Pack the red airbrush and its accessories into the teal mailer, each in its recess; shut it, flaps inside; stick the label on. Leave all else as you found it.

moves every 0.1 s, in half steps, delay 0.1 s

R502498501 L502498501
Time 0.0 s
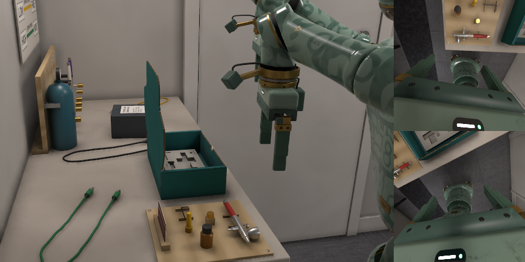C520 R541567508501600499495501600110e563520576 L535580430501600500496500600110e574537370

R502492501 L502492501e507482498
R504476500499500502500e504486500 L504476500499500502500e518450505
R506460500e507474498 L504458500e525428507
R504456500e510464495 L504454501e524428511
R500466500e508468495 L500466500e517440511
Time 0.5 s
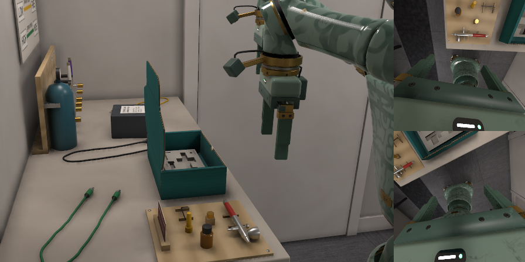C520 R541561508500600499495501600110e564516576 L535573430500600500496500600110e577528371

R496484500501500498500e503484497 L498484499501500498500e512462507
R496498500 L496496499e505484504
hold
hold
hold
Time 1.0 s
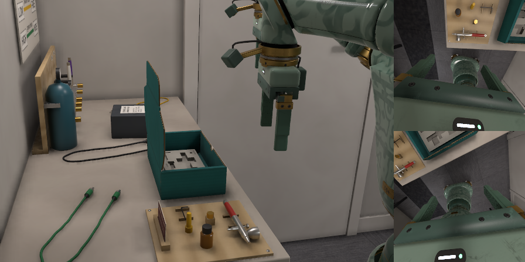C520 R541558508501600500495500600110e565512575 L534571429501600500496500600110e579519373

hold
B501497501
B504488505
B507476511
B511465517
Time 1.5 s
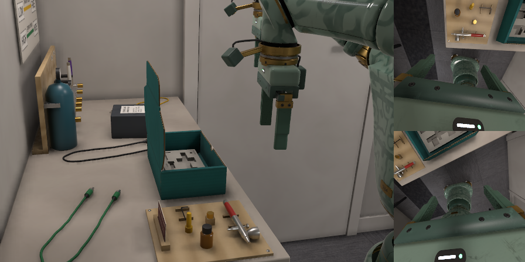C520 R539558510500600500494500600110e564512577 L534570431501600501495499600110e579519375

B515455522
B517448525
B518443527
B519441528
B519442527
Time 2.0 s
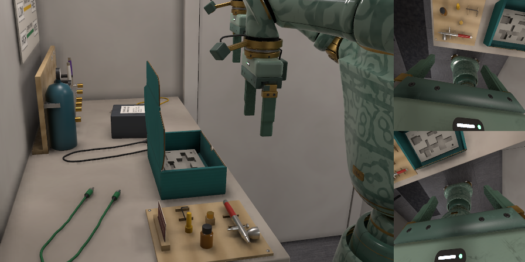C520 R527558526500600500485500599110e547512593 L529570447501600501486499599110e579519393

L500500500 B518446525
B515454521
B512464517
B508475512
B503487506
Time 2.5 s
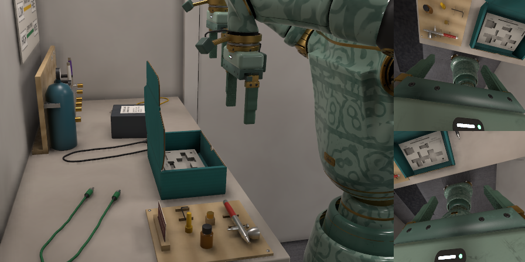C520 R514558540501600499477501597110e527512609 L522570462501600500478500598110e577519413

hold
hold
hold
hold
hold
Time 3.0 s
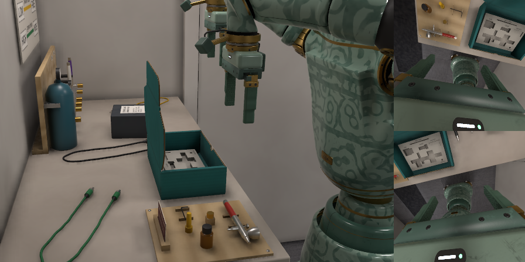C520 R513558541501600500477501597110e525512611 L522570462501600501477500597110e577519415

hold
hold
hold
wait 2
R503500497498502499500
R507504492495506496500
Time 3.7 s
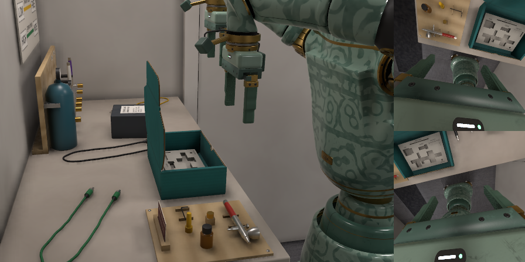C520 R514558541501600500477500597110e525512611 L522570462501600501477500597110e577519415

R514506486493508491500e496506499
R518508481492512488500e500500500
R523510474488516487500e499502502
R527510470486520482500e496508500
R531508465485526477500e493512497
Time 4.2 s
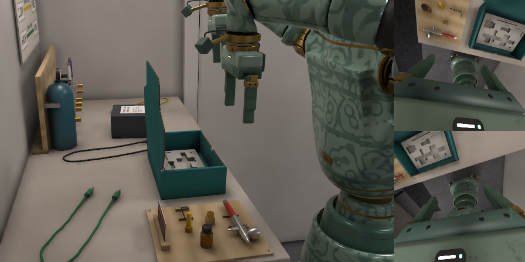C520 R517560536509599492487509599110e524513611 L522570462501600501477500597110e577519415

R538508457483530472500e493514502
R542504452481536467500e494514504
R546498447481542460500e492516499
R546492443484546453500e491518501
R545486438485552445500e490520498
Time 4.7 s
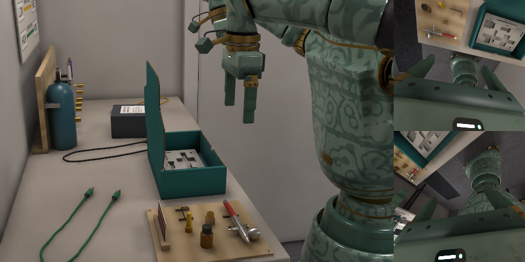C520 R527562524530591471522523595110e522516610 L522570462501600501477500597110e577519415

R540476434487558439500e490522503
R534468434490562432500e491522501
R524460432493566422500e491524501
R510454429497570413500e489528502
R494452433502570406500e489528500
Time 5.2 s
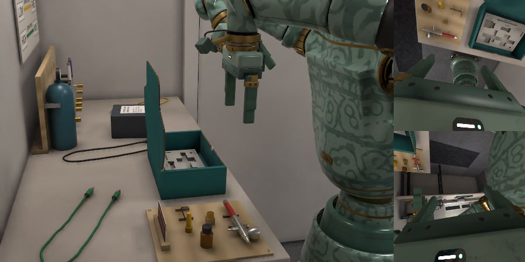C520 R537555506552561440577498564110e520521610 L522570462501600501477500597110e577519415

R477454438507572398500e490528503
R457460440509572392500e490530503
R438470448512572387500e492526503
R426484459513572383500e493526506
R416496468515570384500e494524504
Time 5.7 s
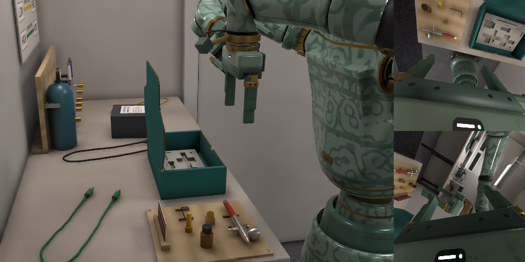C520 R528544489539520410559420507110e518528609 L522570462501600501477500597110e577519415

R410510478513570383500
R412524490512570385500
R419540505513570387500
R429548518511568393500
R442554529510568401500e499504502
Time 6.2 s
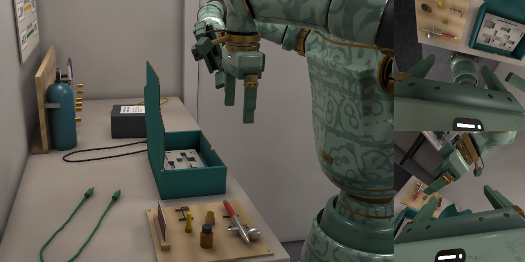C520 R505549484491516402452413490110e517532609 L522570462501600501477500597110e577519415

R455560538512568408500e500498500
R471562547511568416500e501494498
R483564556512568423500e502490501
R494562564513566432500e503488499
R506558567514562441500e503488499
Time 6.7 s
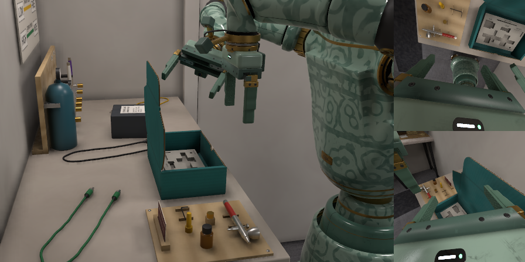C520 R494566496459547422409478534110e517532610 L522570462501600501477500597110e577519415

R512554569516560448500e501494498
R518548569517556455500e501494498
R523540569518552464500e501490496
R523532567518548470500e501490496
R525526563516542474500e501498498
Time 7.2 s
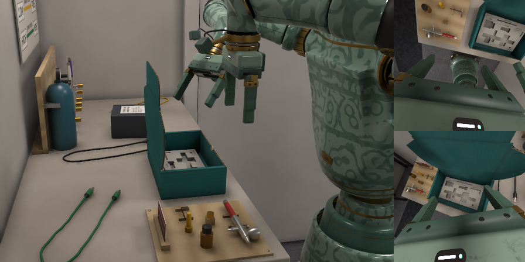C520 R497580514454577455437507577110e517530610 L522570462501600501477500597110e577519415

R523520556516538480500e500496500
R521514551514532486500e501494496
R519510544513528488500e501492496
R516506536512522492500e500496494
R513504528510516495500e500498496
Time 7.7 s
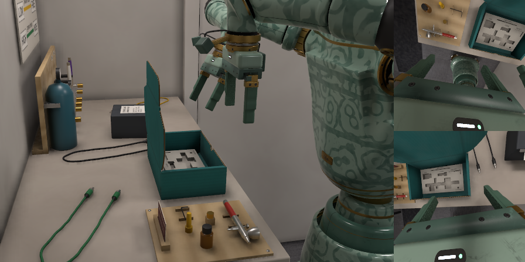C520 R503585529458589481468505594110e517529610 L522570462501600501477500597110e577519415

R509502521508512497500e500496500
R506500513505508498500e500496500
R504500506503504499500
hold
hold
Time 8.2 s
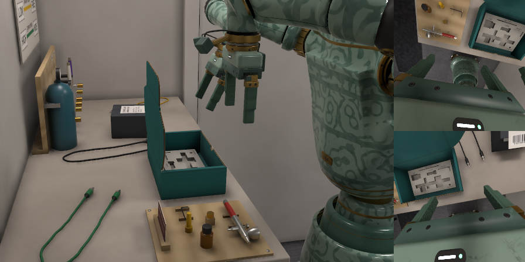C520 R505586534459591490477500597110e517529609 L522570462501600501477500597110e577519415

hold
hold
L500498500500502500500
L496492505499512502500
L487484510496532505500
L478476517493552506500
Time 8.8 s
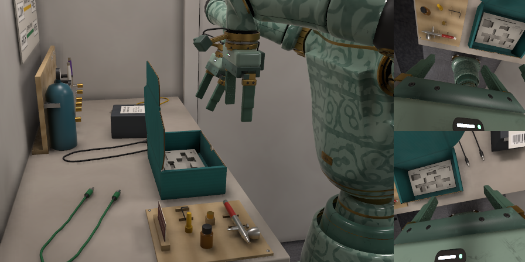C520 R505586534459591491477500597110e517529609 L521569463500600500485500599110e576519416

L470466523493570508500
L465460529491584507500
L466458534490590509500
L467456535488592508500
L472460534488586508500
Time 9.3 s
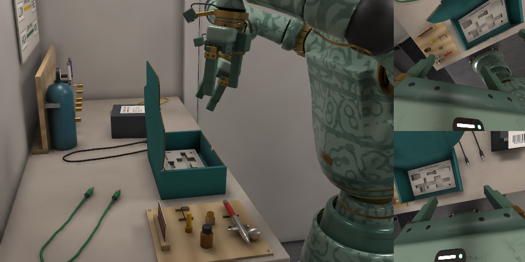C520 R505586534459591491477500597110e517529609 L512559470491599496555509583110e569519422

L475466531491576507500
L481474523492560505500
L488480515494540504500
L495490509497520503500
hold
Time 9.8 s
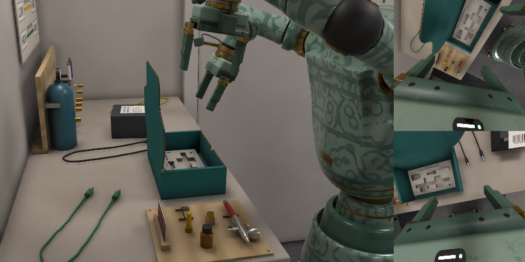C520 R505586534459591491477500597110e517529609 L507552476483599496590517540110e562521428

L502500501500500500500
hold
hold
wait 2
L502496501
hold
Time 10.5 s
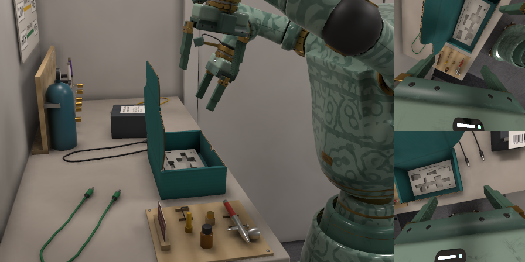C520 R505586534459591490477500597110e517529609 L507552476483598496591517539110e562521428

hold
hold
R492516499500500500477 L502500501500500500460
R482536497500500500460 L502500501500500500460
R476550495500500500460 L500500500500500500460
R476552495500500500460 L500498500500500500483
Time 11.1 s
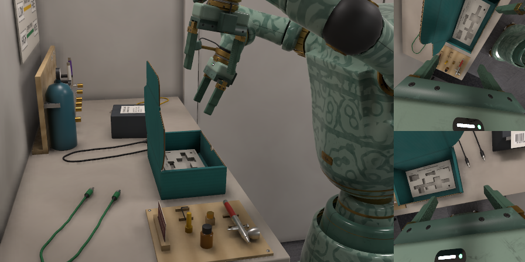C520 R503590533459591491477500597110e516532609 L507552477483598496591517539077e562521428

R478546496500500500460
R484534496499500502470
R493518497
hold
R502498501
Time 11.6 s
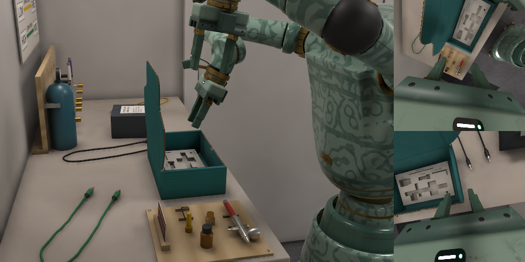C520 R498601532459591491478500597040e514540608 L507552476483599496591517539060e562521428

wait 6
R502498501
hold
hold
L476496501499506502500
L448492501496512505500e470516527
L426490504495516507500e459522544
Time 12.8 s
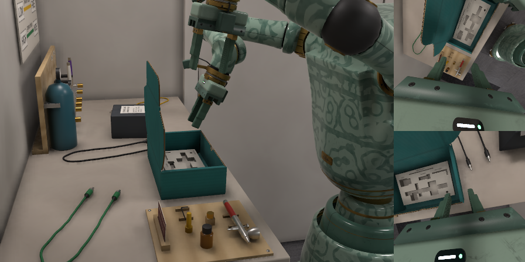C520 R498600532459591491478500597040e515540608 L505551476483598496591518537060e561521429

R500500500 L415490504495518507500
R494512498 L420502501495516507500
R488528498 L434522500495512507500
R482534497 L453538499496508505500
R484534498498498499500 L475546499
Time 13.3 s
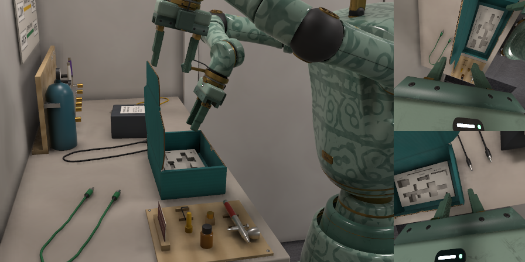C520 R497604532459591491478500597040e514542607 L484552477478597495595523523060e550528442

R486530497 L488546498
R488526498 L493538497
R494516498 L494522498
hold
hold
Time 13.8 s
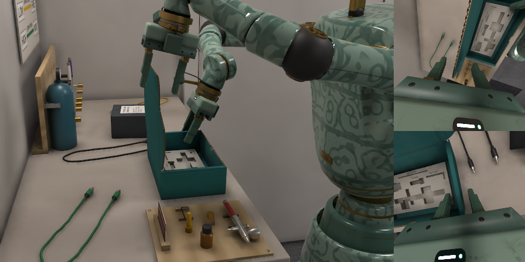C520 R493611531459591490477500597040e514548607 L479563476477597495595524521060e548535442

R502498501500500500460 L504498501500500500460
L502498501500500500460
L500498500500500500460
L502498501500500500473
hold
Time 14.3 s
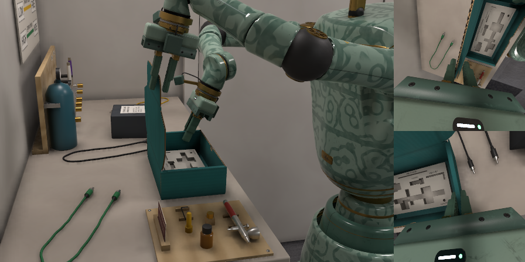C520 R493611531459591490477500597009e514548607 L479563476476597495595524521018e548535442

R503498499500500500500 L501498498
hold
hold
hold
L474504494495500518500
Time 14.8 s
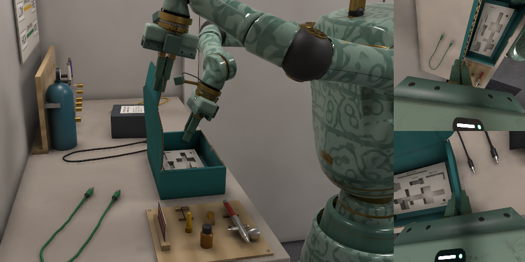C520 R493611531459591490477500597009e514548607 L480563476477597495595523521002e548535442

L449512489492500531500
L431528484491498533500
L424542481493498529500
L425558482494498521500
L434570483497498514500
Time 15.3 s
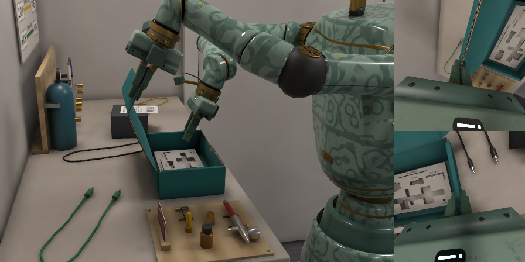C520 R493611531459591491478500598009e514548606 L464568473454588490586547519002e547543443

L446580485498498506500
L453584488499500504500
L464586493
L474584496499500502500
L484572498
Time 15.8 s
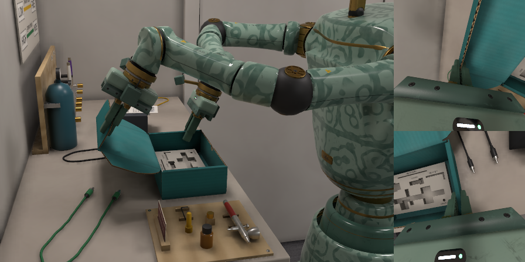C520 R493611531459591491477500597009e514548607 L450588469449585488583553519002e544554449

L493552502
L499528502
L503510503
L507486505
L511466504
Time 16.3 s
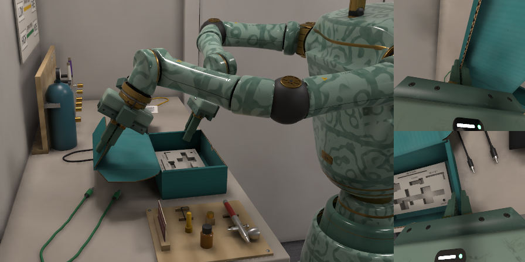C520 R493611531459591491477500597009e514548607 L448596469448585488582553519002e544559451

L517448506
L522438509501500496500
L529436509
L532442510
L529456509501502498500
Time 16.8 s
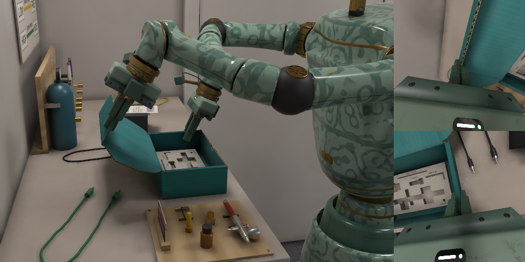C520 R493611531459591491477500597009e514548607 L454581470449585488583552519002e545553448

L521470506501500498540
L513484505501500498540
L506494502500500500539
hold
hold
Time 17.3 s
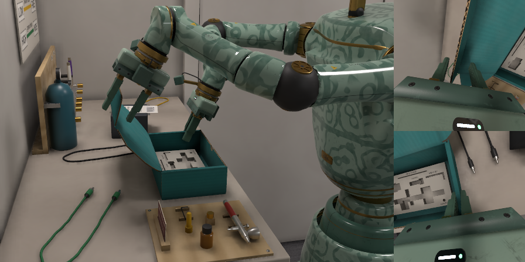C520 R493611531459591490477500597009e514548607 L457576471450586488583552519050e545551445

hold
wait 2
L507476503503500493500
R502498501500500500521 L516452504503500486500
L520432503503500480500
L529424498505500476500
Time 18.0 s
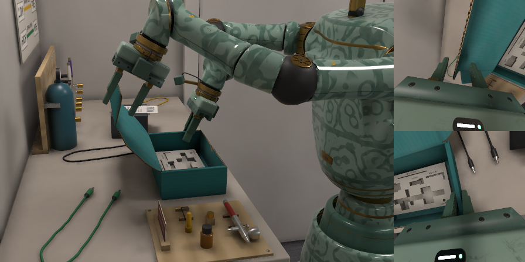C520 R493611531459591490477500597029e514548607 L459571472454588490586547520050e545547447

R500500500 L548426486506500474500
R502496501500500500505 L572440470506500474500e516452476
R510478502 L598474452505500476500e533478420
R519458505500500500505 L617510442504500478495
R523444518 L617546440503500480500
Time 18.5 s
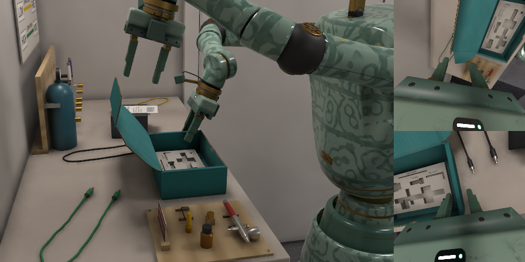C520 R493609531459591490477500597035e514547607 L474555466475597494594526521050e548534444

R520438536 L608572447505500481494
R509446566500500500500 L597594454505500481500
R496456588 L587608458503500482493
R490464597 L584612460502500484500
R492466593 L582610461503500486495
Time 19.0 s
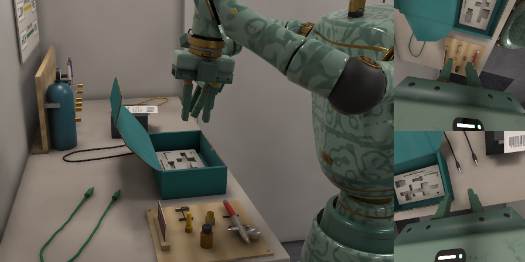C520 R497595545459591490477501597040e519539622 L502575452489599498597511522032e565545417

R493472573 L575608462503498486500e562568457
R497482548 L563604469502500488500
R497492525 L542592480503500493500
L520578493501500496500
L507560498
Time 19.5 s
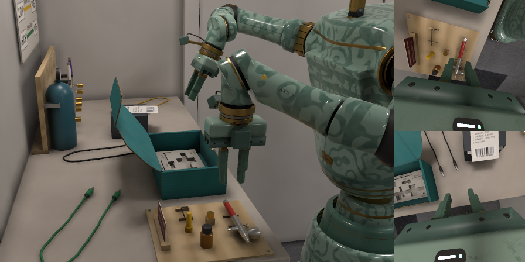C520 R495589561459591489477501597040e528538638 L519603444499600500598501522027e580562407

L503544499
L502524501
hold
hold
hold
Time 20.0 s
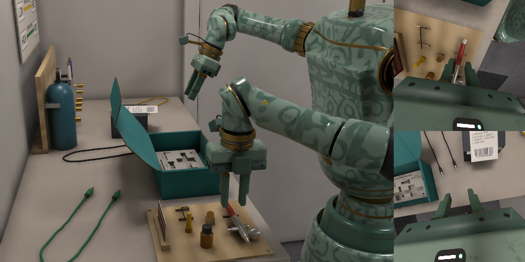C520 R495589561459591490477500597040e528538638 L520613444500600500598500522027e582567407

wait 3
L502514501
L501528503
L501532503
L499524502
L502512501
